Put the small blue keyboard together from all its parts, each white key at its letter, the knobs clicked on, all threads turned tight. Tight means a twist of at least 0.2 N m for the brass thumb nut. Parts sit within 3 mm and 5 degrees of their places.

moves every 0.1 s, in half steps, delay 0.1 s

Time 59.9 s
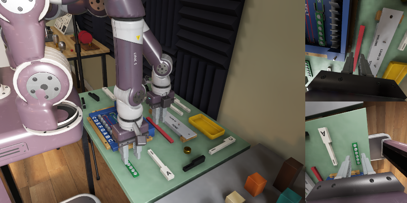C530 R489625372500600500416500446032e479498369 L513625424500600500585500553019e464518428

L499498502
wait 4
R497498501
R497498503 L496496500
hold
hold
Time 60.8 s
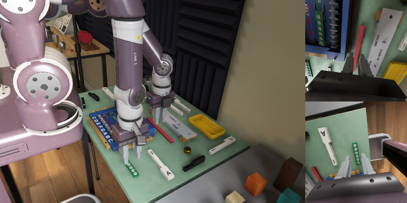C530 R489625372500600500416500446032e479498369 L513625424500600500585500553019e464518428

L497498501
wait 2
R497502501 L499504502
R495510502 L501510503
R494522504 L503522503
R492534503 L502532501
R495536502 L500536500
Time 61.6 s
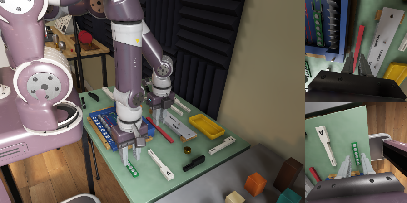C530 R488628373500600500416500446032e479501369 L513627424500600500585500553019e465520428

R497532501 L497530501
R497520501 L497518501
R497508501 L499508502
hold
hold
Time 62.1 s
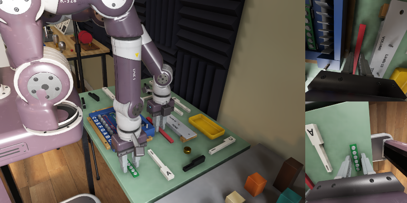C530 R488635373500600500416500446032e478508369 L514634424500600500585500553019e467526428

hold
L496498498500500500491
hold
hold
L499498502500500500495
hold
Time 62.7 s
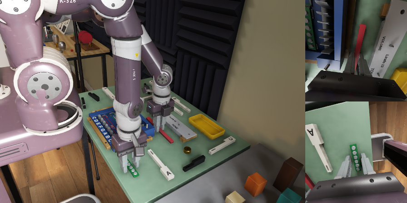C530 R488635373500600500416500446032e478508369 L514634424500600500585500553014e467526428

L497498501
L497496501
L497490501
L498474499
L498452499
L491436500
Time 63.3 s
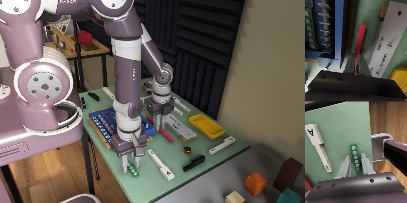C530 R488635373500600500416500446032e478508369 L514632424500600500585500553014e466524428

L479430502
L453442503
L420464503500498500500
L390482506
L375492505
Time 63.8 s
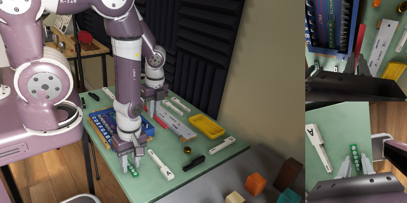C530 R488635373500600500416500446032e479508369 L504617425501600500585499553014e458508429

L370498506
L373504505498498504500
L394512503496498509500
L426526500491500516500
L455538497488500521500
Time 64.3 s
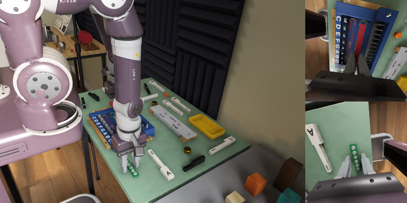C530 R487635373500600500416500446032e479508369 L473618426499600499584501554014e445497430

L477544497485500524500
R500500500 L490538498487500520500
L495526498490500513500
L496514498495500506500
hold
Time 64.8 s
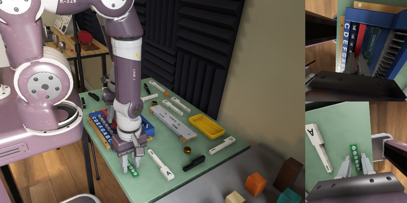C530 R488635373500600500416500446032e479509369 L467627425481597488582523553014e452507433

L497500501
hold
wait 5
L500500500
L500504500
L502510501
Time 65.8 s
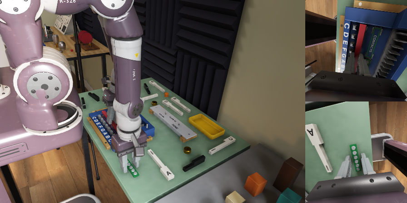C530 R488635373500600500416500446032e479509369 L467628425480597487582524552014e453508433

L502516501
L500514500500498500500
L500508500
L498502499500500500500
hold
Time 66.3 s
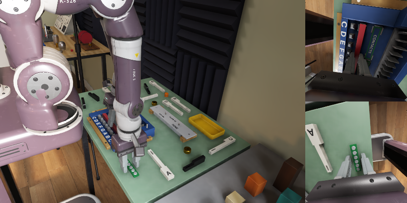C530 R488635373500600500416500446032e479509369 L468632425480597487581524553014e455511433

hold
hold
R498498499500500500481 L500498500500500500510
L500498500500500500504
L496498500
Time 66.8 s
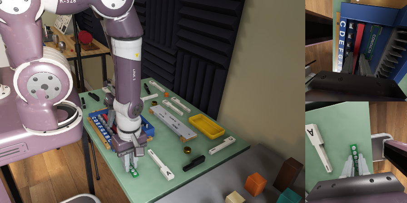C530 R488635373500600500416500446017e479509369 L468632425480597487581524553021e455511433

hold
R497496501500500500494
R497492501 L497496501
R497476501 L499488502501500498500
R497452501 L503476503502500495500
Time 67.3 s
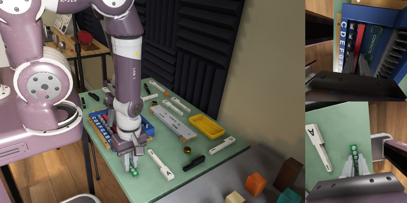C530 R487634373500600500416500446017e479508369 L468631425480597487581524553018e455511433

R495438506 L505464502507500490500
R492434518 L505454504513500482500
R484446545 L502454516514500478500
R473466580 L496458533514500478500
R464484609 L490470561510500483500
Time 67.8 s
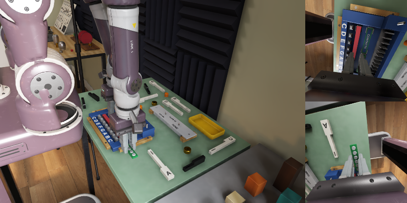C530 R486619380501600499416500446017e477494373 L469621428494600496584507554018e447501432

R459496622e475500590 L478484593506500492500
R457504625 L471496614503500497519
R454504626 L469498624
R454502628 L467498628
R454500626 L467500628
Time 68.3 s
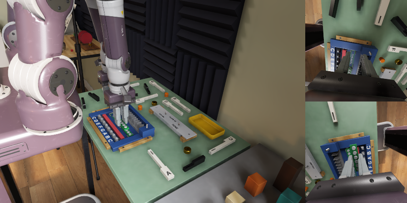C530 R476618411501600498416500446017e467493393 L463618455501600499584500555037e440495446

R459504617 L467500628
R466512601 L468500626
R474526572 L468504615
R486542537 L474512593
R494546513 L482520564
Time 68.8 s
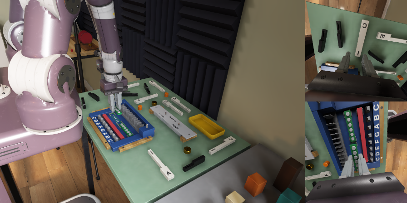C530 R468623437501600499416500446017e460501408 L455619487501600499584500555037e434497467

R499540502 L492528533
R501526498502500501500 L498524510
R499512497 L497514501
L498504499
L499500497
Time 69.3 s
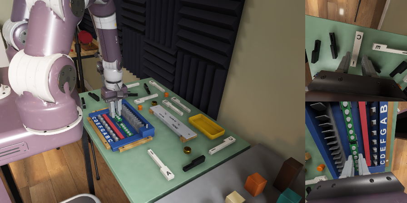C530 R468631438500600499416500446017e461508413 L453624493500600500584500554037e434503474

hold
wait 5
R502498496 L502498496
hold
hold
hold
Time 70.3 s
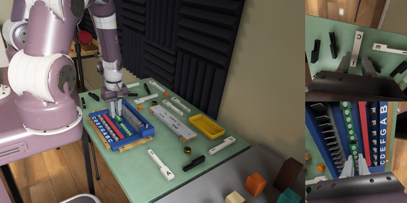C530 R468630438500600499416500446017e461508413 L453625493500600500584500554037e434503474

L499498497
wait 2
R499502497 L499502497
R500504496 L497510497
R500510496 L496522498500502500500
R500516496 L496532498
R501514498 L497536497
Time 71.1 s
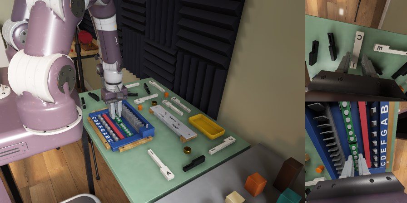C530 R468632437500600499416500446017e461509414 L453628493500600500584500554037e435505475

R501508498 L499530497
R499504497 L499516497
L499506497
hold
hold
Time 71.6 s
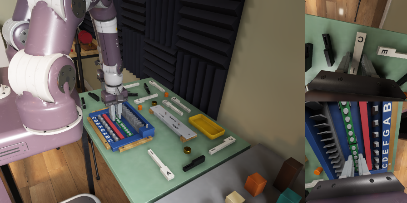C530 R468634437500600499416500446017e462511415 L453634493500600500584500554037e437510477

hold
R499500497500500500510 L501498498500500500481
R499500497500500500505
hold
L498498499500500500493
R501496498 L498494499500500500493
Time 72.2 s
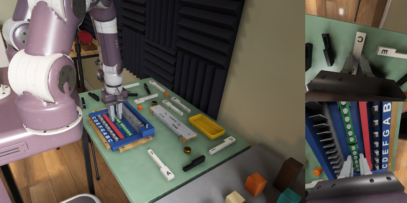C530 R468634437500600499416500446022e462511415 L453634493500600500584500554022e437511477

R501492498 L499490497
R499476497 L501476498501500498504
R499452497 L499454497
R506438496500502500500 L502436490500496500500
R517438490500508500500 L507430479499490502500
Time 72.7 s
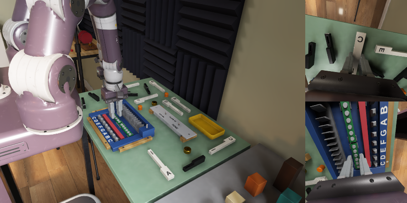C530 R468629437500600499416500446022e461506412 L453629493501600500584499554022e435506476

R544452480500520500500 L518442455499476502500
R579472470500534500500 L532464424499458502500
R606488460500544500504 L541484398500444500500
R619496455500550500500 L548494383500438500500
R622500452498552499500 L548498377498434499500
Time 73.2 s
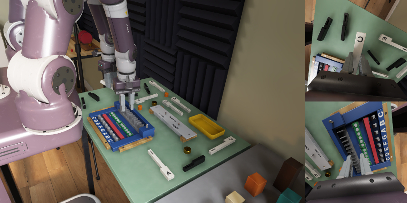C530 R484619432500600500406500466026e470499403 L459617479500600501565499576022e435496462

R622500452498554499500 L549500375498432499500
R624500453499554497500 L547500374496432498500
R624498453499554497500 L549500375496432498500
R624500453499554497500 L549500375498432499500
R624500453499554497500 L549500375498432499500
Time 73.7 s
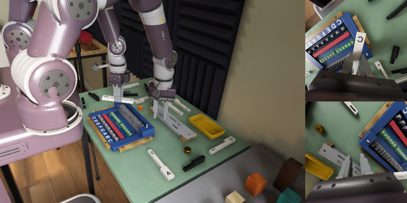C530 R516619420499600500401499515026e488503394 L473617447500600501509499600022e443496442

R624498453499554497500 L548502379496432498500
R624498453499552497500 L545504384496436498500
R623500454499552497500 L538508405498448499500
R623500454499554497500 L525518434498464499500
R610504459499550497500 L512522464498480499500
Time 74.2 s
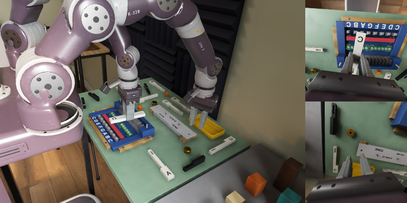C530 R549619408499600500420499559026e505512385 L485618417499600501454499589022e449501423

R590512466499540497500 L502520486498492499500
R563520478499528497500 L499512497
R534526489501516498500 L497504501
R511524496 L497500501
R502514501
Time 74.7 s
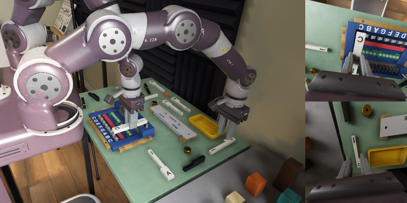C530 R570623400499600500442499582026e516527380 L487622412500600500446499584022e452505421

R499506502
hold
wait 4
L497498501
hold
R495496502 L497498503
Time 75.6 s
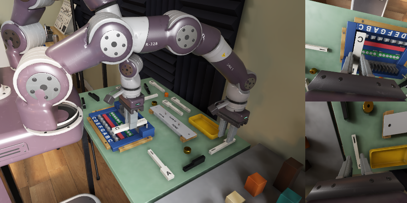C530 R571625400499600500443499582026e517529381 L487622412500600500446499584022e452505420

R494496504 L496498505
hold
hold
hold
hold
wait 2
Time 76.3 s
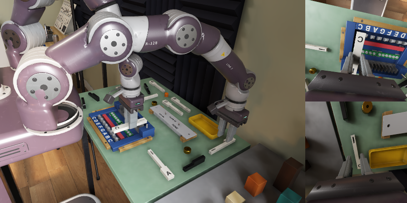C530 R571625400499600500443499582026e516529381 L487622413500600500446499584022e452505421

R497502501 L496502498
R496510500 L497504497
R496522498 L497510497
R496534498498502499500 L497518497
R496538500 L496522498
R497534501 L497524501
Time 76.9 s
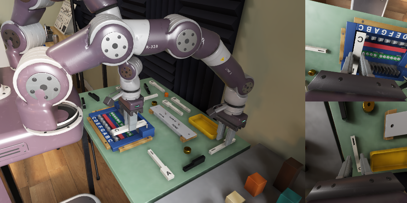C530 R570630400499600500443500582026e517532381 L487625412500600500446499584022e453507420

R497520501 L497522501
R498508499 L497518501
R497500501 L497510501
L497504501
hold
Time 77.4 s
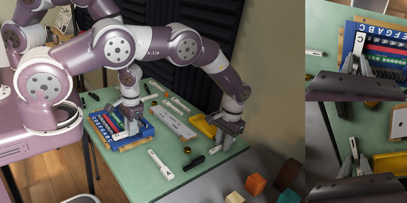C530 R570636400499600499443500582026e518536381 L487630412500600500446499584022e455511419

hold
R498498499500500500482 L496500500500500500510
L496500500500500500505
hold
hold
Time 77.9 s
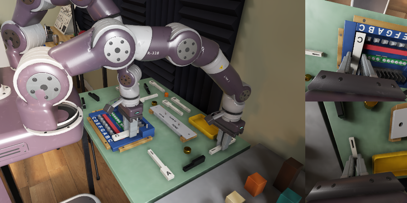C530 R570636400499600499443500582012e518536381 L486630412500600501446500584027e455511419

R497494501500500500496 L500496500
R497490501 L500492500
R497474501 L497476501
R497452501 L496456500
R493434501500496500500 L499446508500502500500
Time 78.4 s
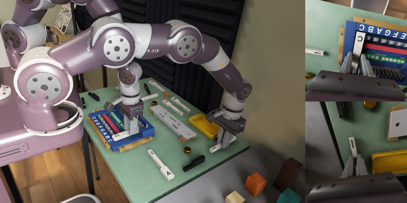C530 R570632400499600500443500582012e517534381 L487627412500600500446500584027e454509419

R485426504500490500500 L502452521500508500500
R463438514500472500500 L512468547500520500500
R435462528500448500500 L521484580500534500500
R412482540499428502500 L527494606500546500500
R396492546499416502500 L529498620500552500500
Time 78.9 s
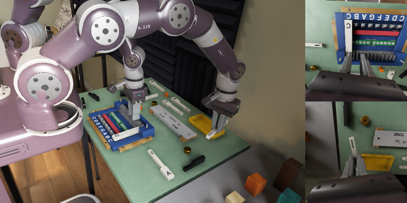C530 R561618404500600500423500563012e511518382 L490618424500600500463500593027e451503427

R388496549499410502500 L531500626500554500500
R385498547500408500500 L531500628502556501500
R385500547499408502500 L532500628503556499500
R387500548499408502500 L532498628503556499500
R389500547499408502500 L533500627503554499500
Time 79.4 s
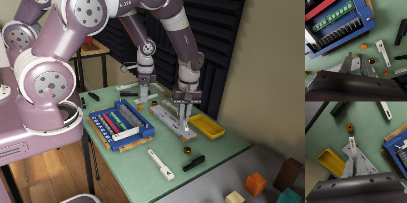C530 R532617417501600499401500486012e497506390 L499618458500600499512501599027e455506447

R389500547499408502500 L533500627503554497500
R387500548501408503500 L533500627505554494500
R385500547501406503500 L535498627506556492500
R387498548502408501500 L535498627508556493500
R387498548500408500500 L537500628510554491500
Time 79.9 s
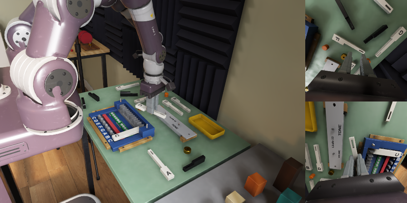C530 R502617429501600499446500416012e481501399 L508618492503600501559497581027e457516465

R388500549499408502500 L535504618510550491500
R389500547501408503500 L529510601510544491500
R390502545501410503500 L522518573510532493500
R394502542501414503500 L511526538506518496500
R413508533501430503500 L505526513
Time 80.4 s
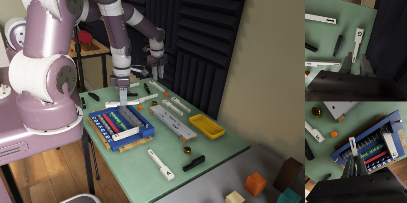C530 R474618442501600500526499403012e463500407 L515621518510599505585489552027e458532479

R442518522501452503500 L503518503
R470522513502474501500
R487520505 L502500496
R496512500500496500500
hold
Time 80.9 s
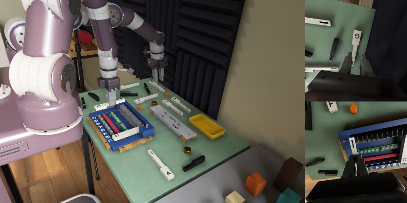C530 R463622446501600500554500416012e456503412 L515625519510599506585488551027e459537480

hold
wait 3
R502500495 L500498496
L501498494
hold
L499496497
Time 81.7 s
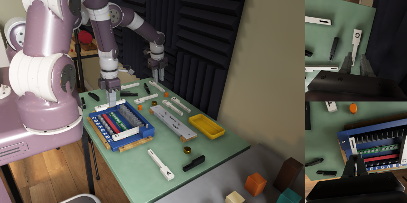C530 R463623446501600500555500416012e456504413 L516625519510599506585488551027e459536479

hold
hold
hold
R499498497
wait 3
R500500500 L496498498
L495498502
R502500501 L494498504
hold
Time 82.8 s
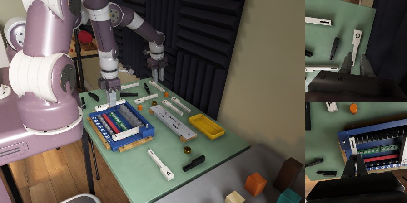C530 R463623446501600500555500416012e456504413 L515625519510599506585488551027e459536480

hold
hold
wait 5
R499502497 L499502497
R499506497 L499508497
R496512498 L499522497
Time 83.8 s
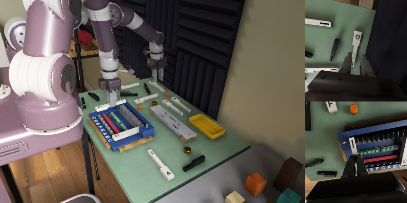C530 R463623446501600500555500416012e456504413 L515625520510599506585488551027e459536480

R496518498 L498534499
R499524497 L498536499
R501524498 L499528497
R498522499 L499516497
R499518497
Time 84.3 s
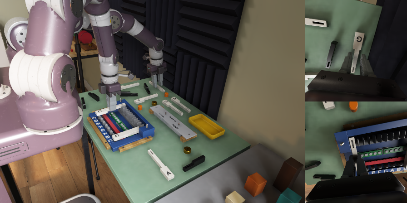C530 R463629446501600500555499416012e457509416 L515633520510599506585488551027e459543481

R499510497
R499504497
L499498497
hold
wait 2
R501502498500500500510 L499498497500500500482
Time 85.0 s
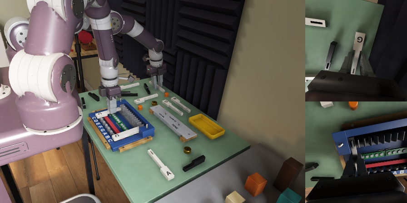C530 R463631446501600500555500416012e457511417 L515634520510599506585488551027e459543481

R501502498500500500505
hold
L499498497500500500495
R499496497 L499496497
R499490497 L499492497
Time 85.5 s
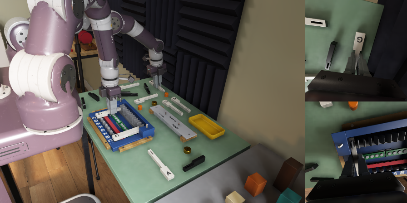C530 R463632446501600500555500416017e457511417 L515634520510599506585488551012e459543481

R499476497 L499474497
R499456497 L499450497
R502446490500504500500 L495436491500496500500
R511448481500510500500 L490430478499490502500
R528464458500526500500 L479442453497478503500
